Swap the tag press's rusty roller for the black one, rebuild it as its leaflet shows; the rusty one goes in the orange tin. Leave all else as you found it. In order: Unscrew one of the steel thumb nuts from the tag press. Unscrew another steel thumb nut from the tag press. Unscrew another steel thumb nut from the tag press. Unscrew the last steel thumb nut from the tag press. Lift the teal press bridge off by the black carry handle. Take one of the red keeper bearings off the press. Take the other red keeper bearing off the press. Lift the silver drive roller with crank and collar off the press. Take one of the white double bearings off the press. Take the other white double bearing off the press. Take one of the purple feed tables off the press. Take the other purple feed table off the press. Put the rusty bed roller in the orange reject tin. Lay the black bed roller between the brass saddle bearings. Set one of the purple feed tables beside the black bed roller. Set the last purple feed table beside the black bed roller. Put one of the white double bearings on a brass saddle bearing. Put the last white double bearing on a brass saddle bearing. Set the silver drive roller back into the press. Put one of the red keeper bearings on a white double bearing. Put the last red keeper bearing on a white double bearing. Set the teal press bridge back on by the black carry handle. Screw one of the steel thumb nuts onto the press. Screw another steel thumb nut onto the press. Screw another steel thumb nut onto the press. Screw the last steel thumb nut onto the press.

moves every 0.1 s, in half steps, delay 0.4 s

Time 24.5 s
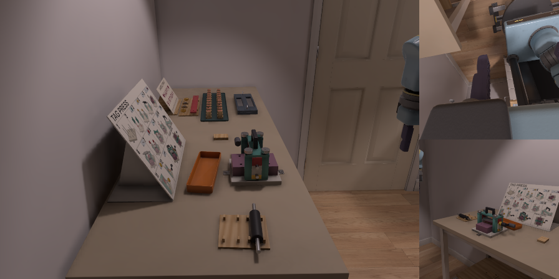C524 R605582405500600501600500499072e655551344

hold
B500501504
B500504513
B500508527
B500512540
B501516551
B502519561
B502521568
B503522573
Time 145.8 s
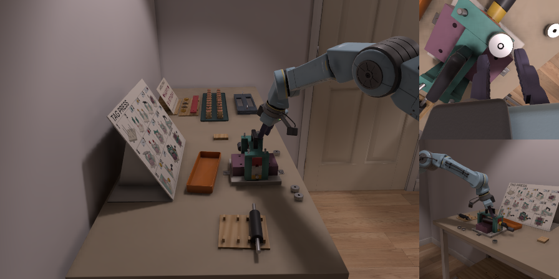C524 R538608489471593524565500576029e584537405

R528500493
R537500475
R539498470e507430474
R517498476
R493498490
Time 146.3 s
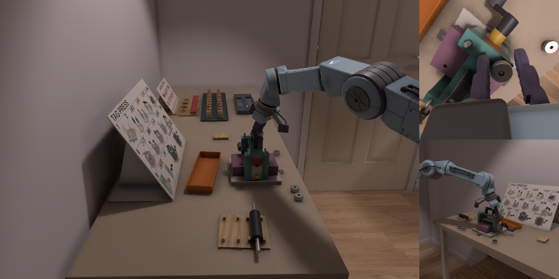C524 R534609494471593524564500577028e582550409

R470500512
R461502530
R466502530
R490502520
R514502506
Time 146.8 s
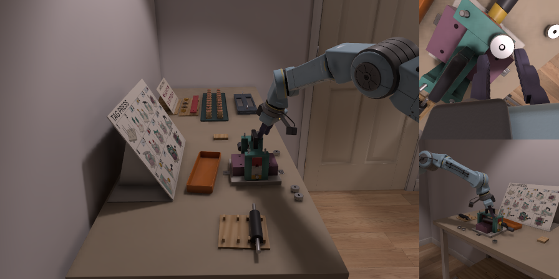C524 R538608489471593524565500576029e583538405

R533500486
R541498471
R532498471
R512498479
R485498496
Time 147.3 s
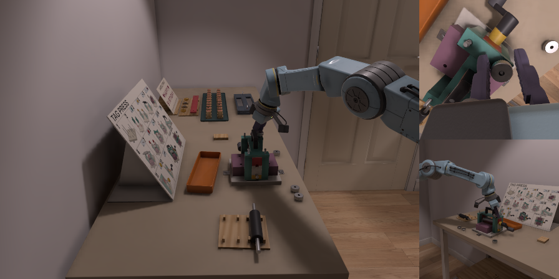C524 R534609494471593524564500577028e582550409

R464500518
R460504533
R474504528
R496502520
R519498502
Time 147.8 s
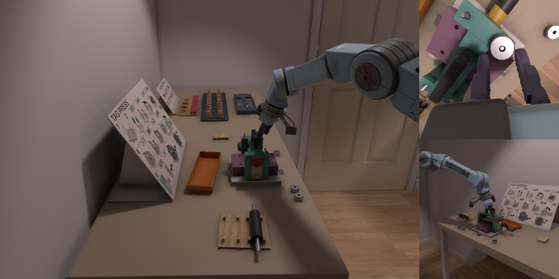C524 R537608490472593525565500576029e583538405

R532498480
R543498470
R529498473
R506500481
R478500500
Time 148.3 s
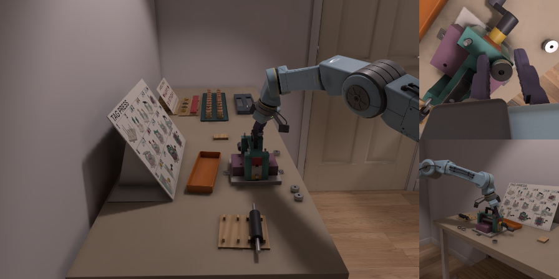C524 R534608493471593524564500577028e582549409

R464500522
R460502533
R479502526
R503500516
R525498497
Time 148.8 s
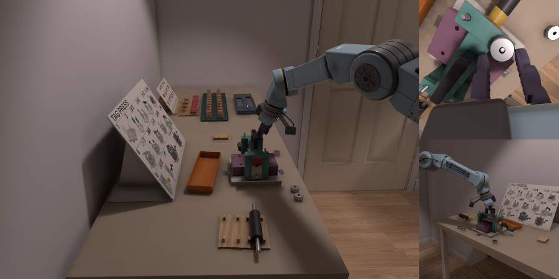C524 R537608490471593525565500576029e583539405

R533498477
R540500472
R522500476
R499500485
R475500503
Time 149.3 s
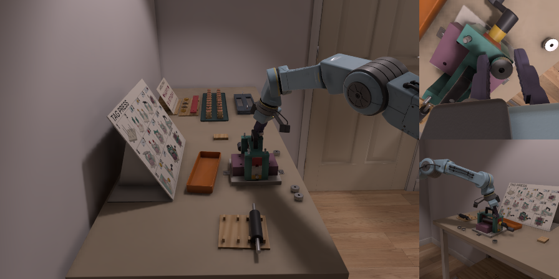C524 R534608494471593524564500577028e583548408

R463500525
R462502532
R483500524
R506500513
R520498495
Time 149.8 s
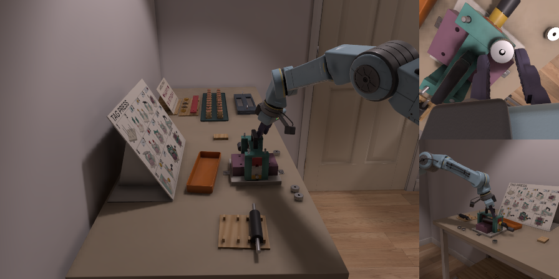C524 R536608490472593524565500576029e583539405

R519496480
R514496484
R505498496
R500502500
hold
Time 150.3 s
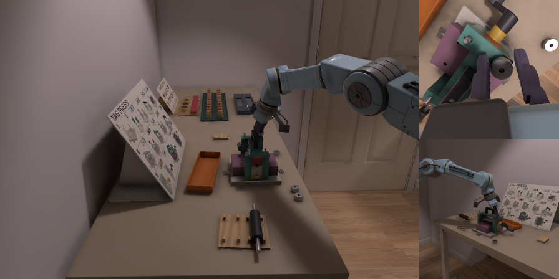C524 R535608493471593524564500577028e583548409

R500500500500500500472
hold
hold
hold
hold
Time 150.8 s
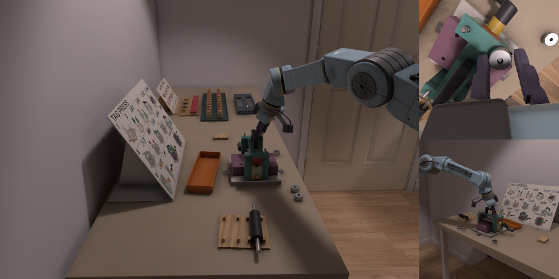C524 R536608492471593524564500576028e583543407

hold
R500500500
R500496500
hold
R503496501
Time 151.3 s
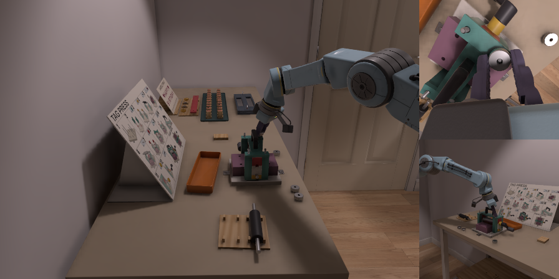C524 R536608492471593524564500576024e583543407

hold
R500498500
hold
hold
R500484500
R503472501
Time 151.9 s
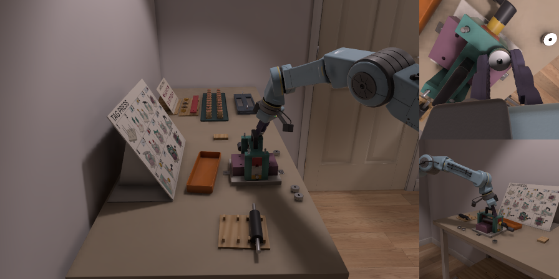C524 R536607492471593524564500576024e583543407

R520482499500496500500
R541506498500492500500
R565536497498486501500e531476505
R581558496500484500500e543482515
R581582496500484500500e550498525
R567592496501486502500
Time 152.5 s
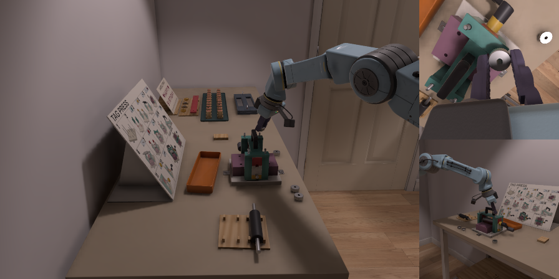C524 R538603492471593524563500577024e585540407

R543596497501492502500
R525590497500496500500
R511564499
R504536500
R502514499
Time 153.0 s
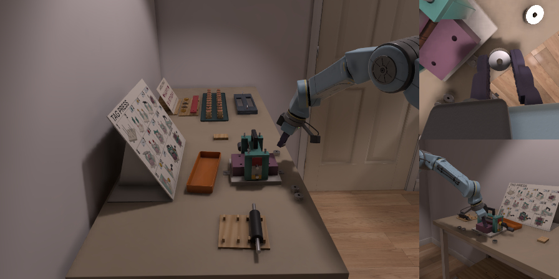C524 R556618491468593520553500584024e596538412

hold
hold
R500500500500500500500
hold
hold
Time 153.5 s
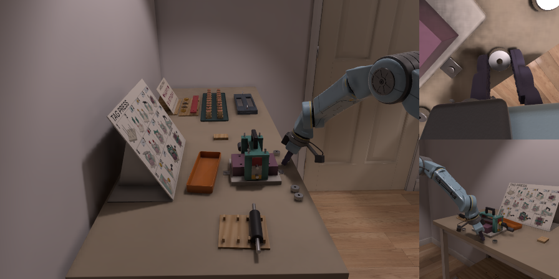C524 R560635491467593519551500586024e598545415

hold
R500500500500500500510
hold
hold
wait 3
R499502498
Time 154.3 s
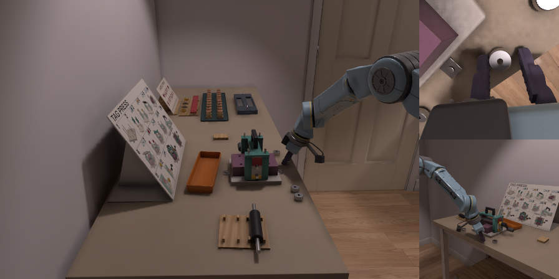C524 R560635491467592519551500586034e598545415

R497498495
R497478495
R498456496499496498489
R496442491497482495500
R490432480496462491500
R485428465494436483500
R479426457496414478500
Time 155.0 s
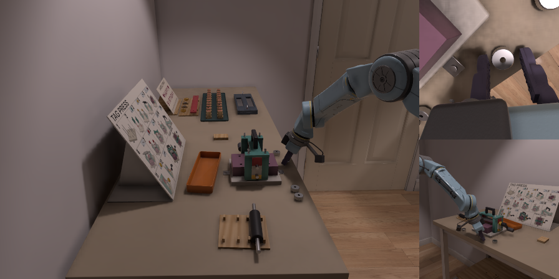C524 R560633490467592519551500586034e598543415

R471430459498404474500
R470436466505402473500
R465444475509400473500
R462450481513402476500
R457456490519404480500
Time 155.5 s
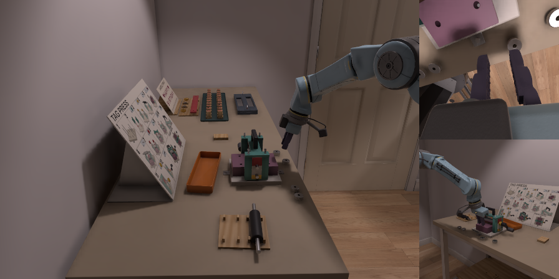C524 R557615483474597502507499600023e597536411

R453460499523402482500
R450468507522406487500
R450482511522412491500
R461500510518436496500
R475516508513460498500
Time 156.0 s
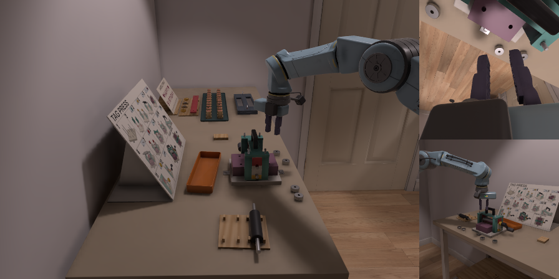C524 R547600477500600501424499566023e587537407

R489532505507480501500
R496538502
R500534500
R500528500
R497516499
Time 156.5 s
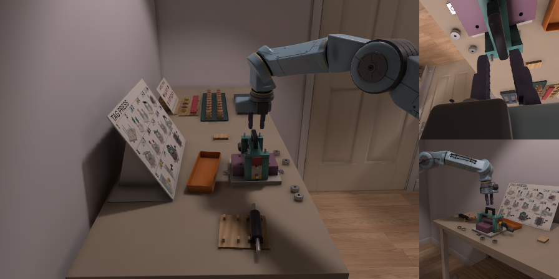C524 R536597479501598520400500503023e582537404

R493508499500500500477
R494504501
hold
hold
hold
